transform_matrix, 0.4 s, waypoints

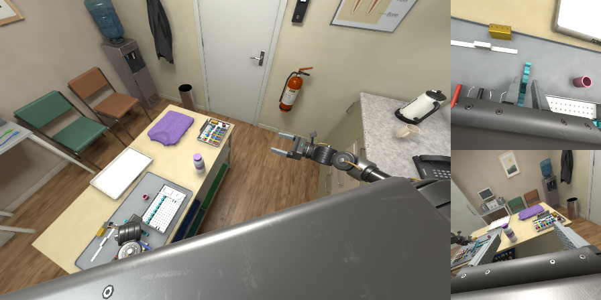R 478 -378 298, 69 71 -16, 70 -70 -15, 110. L 352 415 49, 38 44 -81, 76 -65 0, 24. Base. Camera 119 -19 881, 54 -15 -83, -26 -96 0
right matrix: 0.212 0.695 0.686 0.478 0.008 -0.704 0.710 -0.378 0.977 -0.145 -0.155 0.298; gripper: 0.110
left matrix: 0.529 0.758 0.381 0.352 0.615 -0.652 0.444 0.415 0.585 -0.001 -0.811 0.049; gripper: 0.024
base: 0.000 0.000 0.000

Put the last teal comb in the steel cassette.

right matrix: 0.212 0.695 0.687 0.478 0.008 -0.704 0.710 -0.378 0.977 -0.145 -0.155 0.298
left matrix: 0.529 0.758 0.383 0.353 0.609 -0.653 0.451 0.416 0.591 -0.005 -0.806 0.023
